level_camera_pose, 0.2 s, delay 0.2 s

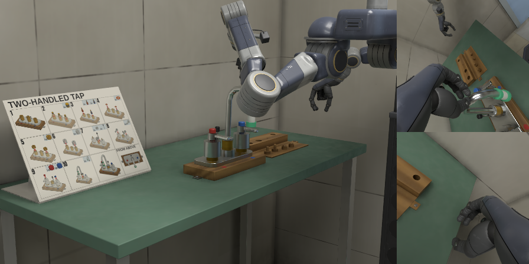R 497 354 2175, 0 100 0, -75 0 66, 32, tips 15 24 124, 24 70 125, 7 70 125, -10 41 66, -22 39 60. L 146 192 1696, -20 97 17, -65 0 -76, 1, tips 15 -41 123, 23 -55 125, 6 -57 124, -10 -41 66, -21 -39 59. Base. Camera 487, 0 20 98, 100 0 0
R624588794500600500425500566032t500500500i500500500m500500500r500500500l500500500 L537548674480597517435500424001t500500500i500500500m500500500r500500500l500500500 B500500500

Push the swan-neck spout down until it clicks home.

Rt500499500 L535551675482597515435500424004t499504501i500499501m500502501r500500501l500499500
